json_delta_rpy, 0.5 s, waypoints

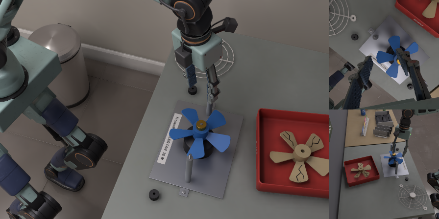R 566 166 174, 10 9 -99, 95 -32 7, 60. Base. Camera 822 -453 1018, -29 50 -82, 86 51 0

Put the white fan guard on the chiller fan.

{"arm": {"position": {"x": -65.1, "y": 104.0, "z": -12.0}, "rotation": {"roll": -9.0, "pitch": -11.1, "yaw": 56.5}}, "base": {"forward": 0.2, "left": 0.0, "turn_left": 0.0}}
